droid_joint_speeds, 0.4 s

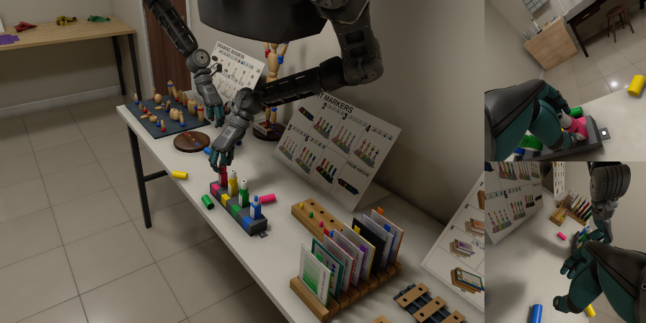R joints -49 81 -60 119 81 22 -84, -81 -271 961, 0 0 -100, 26 96 0, 40, tips 15 19 124, 24 74 125, 6 75 125, -10 40 66. L joints -49 -3 -52 92 -85 -55 86, 45 -77 917, 0 0 -100, -100 -8 0, 33, tips 15 -23 124, 24 -71 125, 6 -71 125, -10 -40 66. Torso joints 632. Base. Camera 683 706 1585, -57 -62 -54, -74 67 1

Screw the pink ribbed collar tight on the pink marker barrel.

[0.00, 0.00, 0.00, 0.00, 0.00, 0.00, 0.00, 0.58, 0.000, 0.000, 0.000, 0.000, 0.000, 0.000, 0.000, 0.000, 0.000, 0.000, 0.000, 0.000, 0.30, -0.09, -0.28, -0.26, 0.25, -0.80, 0.72, 0.65, 0.000, 0.000, 0.000, 0.000, 0.000, 0.000, 0.000, 0.000, 0.000, 0.000, 0.000, 0.000, -0.001, 0.000, 0.000, 0.000]
